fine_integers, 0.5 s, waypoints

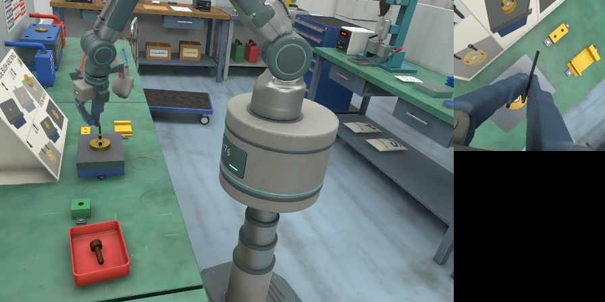R 517 -253 124, 6 -26 -96, -91 -40 6, 4. Camera 677 834 620, -45 -76 -47, -88 45 12
51660,-25344,12394,24652,-15944,2843,350

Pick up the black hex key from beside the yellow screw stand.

51640,-25392,11763,24741,-15956,2736,0
